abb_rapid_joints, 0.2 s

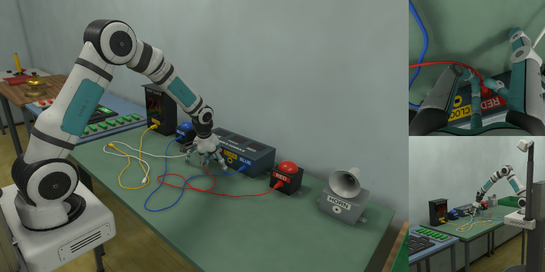R joints -1 29 106 12 28 -27, 658 31 25, 31 10 -95, 90 28 33, 5, tips 0 -3 132, 90 -29 145, 15 12 130, -7 6 133, -89 -29 145. Torso joints 562. Base. Camera -67 -647 582, 65 64 -41, 70 -71 2
MoveAbsJ [-0.5,28.9,105.7,12.5,27.8,-26.9], vmax, fine, tool0;
g_MoveTo 4.7;
Set_thumb [0.0,-3.3,131.9];
Set_index [89.7,-29.0,145.1];
Set_middle [14.6,12.3,129.9];
Set_ring [-6.5,5.7,132.7];
Set_little [-89.4,-29.2,145.0];
Set_torso [561.6];
Set_base [0.0,0.0,0.0];

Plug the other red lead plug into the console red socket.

MoveAbsJ [-0.3,28.1,108.2,16.4,21.9,-29.6], vmax, fine, tool0;
g_MoveTo 0.0;
Set_thumb [0.0,2.6,126.9];
Set_index [89.4,-28.8,145.3];
Set_middle [10.1,13.8,129.4];
Set_ring [-0.6,1.0,127.9];
Set_little [-89.4,-29.4,144.9];
